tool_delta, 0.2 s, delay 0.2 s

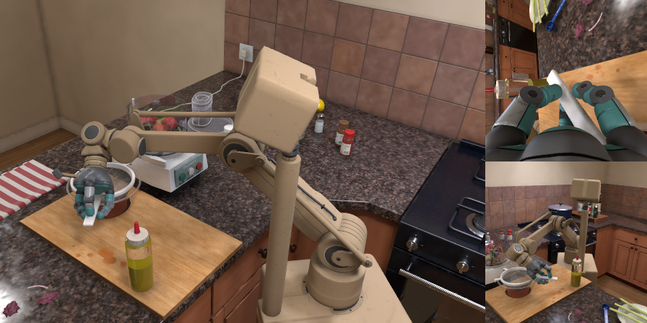R -367 796 988, 6 61 -79, -5 79 61, 20, tips 0 -18 118, 18 11 119, -18 11 119. Camera 1842, 2 53 85, 100 -5 0

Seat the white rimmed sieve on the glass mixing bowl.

R500508507499500500484t500506496i494496496m506496496
